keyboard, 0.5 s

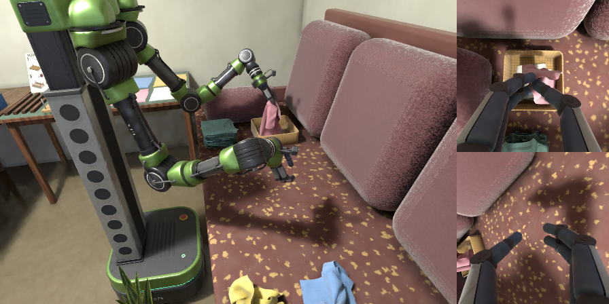R 174 558 726, 54 81 24, -24 42 -87, 34, tips 0 -26 146, 12 25 147, -12 25 147. L 189 541 1288, 49 87 7, 8 4 -100, 0, tips 0 6 145, 12 -4 147, -12 -4 146. Base. Camera 1454, -3 55 84, 100 5 0

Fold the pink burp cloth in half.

L> d2 r50 q2 l8
